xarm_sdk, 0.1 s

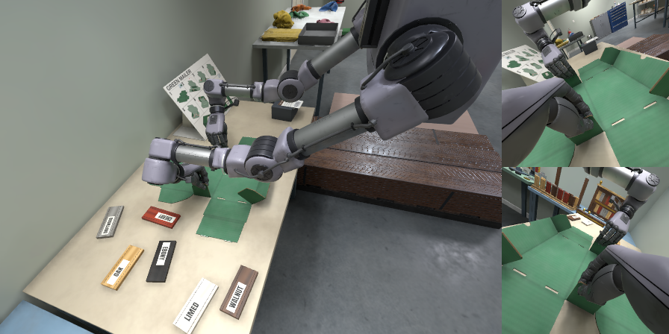R 560 -116 71, -19 10 -98, 0 99 11, 0, tips 15 40 124, 21 52 124, 5 52 125, -11 51 123, -29 52 110. L 562 115 71, -20 -10 -98, 1 99 -10, 0, tips 15 -39 125, 21 -53 125, 5 -53 125, -11 -53 122, -30 -54 109. Base. Camera 199 642 714, 23 -69 -68, -97 -25 -7
right.set_servo_cartesian([559.6, -115.8, 71.0, 173.8, -10.9, -178.7])
right.set_gripper_position(0)
right.move_thumb(14.7, 40.1, 123.8)
right.move_index(20.9, 52.0, 124.5)
right.move_middle(5.0, 51.6, 125.4)
right.move_ring(-11.1, 51.4, 122.5)
right.move_little(-29.0, 51.6, 109.6)
left.set_servo_cartesian([561.6, 114.7, 71.4, -173.9, -11.1, 178.2])
left.set_gripper_position(0)
left.move_thumb(14.8, -38.9, 124.6)
left.move_index(21.0, -53.2, 125.2)
left.move_middle(5.0, -52.9, 125.5)
left.move_ring(-11.3, -52.8, 122.1)
left.move_little(-29.5, -54.0, 109.0)
base.move(0.0, 0.0, 0.0)

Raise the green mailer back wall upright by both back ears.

right.set_servo_cartesian([559.3, -117.4, 83.7, 173.8, -11.0, -179.0])
right.move_thumb(20.0, 75.7, 103.2)
right.move_index(19.9, 34.0, 115.5)
right.move_middle(5.0, 39.6, 119.4)
right.move_ring(-10.1, 43.3, 119.0)
right.move_little(-29.0, 48.1, 108.6)
left.set_servo_cartesian([561.9, 112.3, 74.3, -173.9, -11.2, 178.2])
left.move_thumb(20.3, -76.7, 105.1)
left.move_index(19.9, -36.6, 116.6)
left.move_middle(5.0, -41.5, 119.9)
left.move_ring(-10.8, -46.8, 119.5)
left.move_little(-29.5, -53.0, 109.0)
base.move(0.2, -0.1, 0.0)
